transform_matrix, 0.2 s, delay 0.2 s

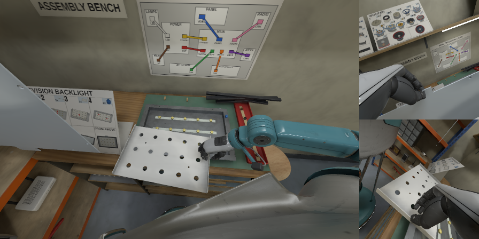R 274 -209 102, 0 0 -100, 51 86 0, 13, tips 15 33 124, 21 61 125, 4 61 126. L 432 337 561, -1 -42 -91, -93 34 -15, 0, tips 14 -42 124, 20 -53 125, 3 -54 125. Base. Head -20 52. Camera 115 -25 612, 58 -21 -79, -34 -94 0
right matrix: -0.863 0.505 -0.001 0.274 0.505 0.863 0.004 -0.209 0.003 0.003 -1.000 0.102; gripper: 0.013; thumb: 0.015 0.033 0.124; index: 0.021 0.061 0.125; middle: 0.004 0.061 0.126
left matrix: -0.366 -0.931 -0.010 0.432 -0.841 0.335 -0.425 0.337 0.398 -0.147 -0.905 0.561; gripper: 0.000; thumb: 0.014 -0.042 0.124; index: 0.020 -0.053 0.125; middle: 0.003 -0.054 0.125
base: 0.000 0.000 0.000
head: -0.348 0.906

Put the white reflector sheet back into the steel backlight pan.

right matrix: -0.863 0.505 -0.004 0.274 0.505 0.863 0.005 -0.209 0.006 0.002 -1.000 0.095; thumb: 0.015 0.032 0.124
left matrix: -0.366 -0.930 -0.010 0.432 -0.841 0.335 -0.424 0.337 0.398 -0.147 -0.905 0.562; thumb: 0.019 -0.067 0.112; index: 0.020 -0.034 0.116; middle: 0.005 -0.045 0.120
head: -0.346 0.906
